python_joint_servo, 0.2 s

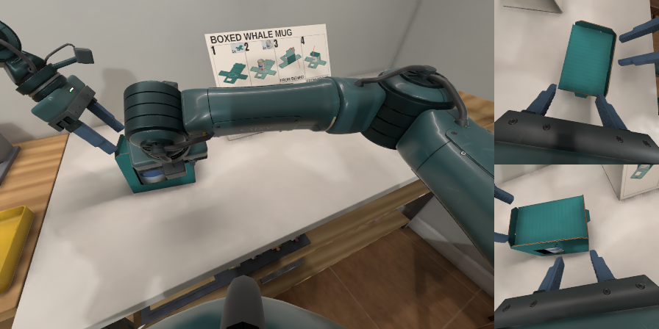R joints 96 -1 -87 99 -119 86 82, 435 138 97, 55 20 -81, 34 -94 -1, 49. L joints 79 61 -59 91 -75 92 -44, 494 283 125, 11 -45 -89, -97 -24 0, 74. Torso joints 246. Base. Camera 113 -2 381, 74 -1 -67, -1 -100 0
right.servo_j([1.677, -0.022, -1.522, 1.734, -2.075, 1.496, 1.431])
right.gripper.move(0.049)
left.servo_j([1.382, 1.062, -1.029, 1.593, -1.308, 1.607, -0.766])
left.gripper.move(0.074)
torso.move(0.246)
base.move(0.000, 0.000, 0.000)

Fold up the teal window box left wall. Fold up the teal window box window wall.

right.servo_j([1.659, 0.113, -1.511, 1.797, -2.044, 1.400, 1.239])
left.servo_j([1.377, 1.063, -1.033, 1.601, -1.316, 1.601, -0.766])
